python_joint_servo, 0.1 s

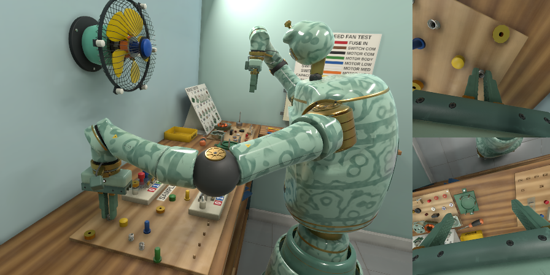R joints 148 60 -86 125 -101 141 -161, 333 -251 322, 0 0 -100, 0 100 0, 110. L joints 85 46 -65 66 112 -115 -26, 620 391 30, 1 0 -100, 99 16 1, 11. Torso joints 212. Base. Camera 250 873 426, 23 -93 -30, -96 -26 6
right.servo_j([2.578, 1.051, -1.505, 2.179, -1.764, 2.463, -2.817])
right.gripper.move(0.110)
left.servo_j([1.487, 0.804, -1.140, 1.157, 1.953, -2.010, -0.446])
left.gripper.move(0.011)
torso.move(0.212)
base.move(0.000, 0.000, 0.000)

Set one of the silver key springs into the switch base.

left.servo_j([1.500, 0.805, -1.142, 1.159, 1.968, -2.028, -0.434])
left.gripper.move(0.000)
